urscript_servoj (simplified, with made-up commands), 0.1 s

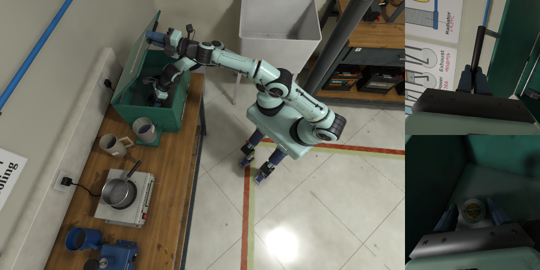R joints 82 67 107 94 73 -67 31, 475 -509 120, 64 -20 -74, -30 -95 0, 68. L joints -70 66 -18 34 68 -1 22, 364 -500 471, 52 -84 13, 9 -10 -99, 13. Torso joints 327. Camera 619 170 993, -24 -37 -90, -77 64 -6
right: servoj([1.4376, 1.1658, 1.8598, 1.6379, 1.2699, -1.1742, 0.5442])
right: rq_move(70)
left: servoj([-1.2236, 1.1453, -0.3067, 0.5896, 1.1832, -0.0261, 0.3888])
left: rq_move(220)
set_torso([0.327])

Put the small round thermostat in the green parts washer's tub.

right: servoj([1.4333, 1.1513, 1.8683, 1.6323, 1.2758, -1.1819, 0.5481])
left: servoj([-1.2187, 1.1538, -0.2992, 0.5739, 1.1773, -0.0301, 0.3867])
left: rq_move(254)
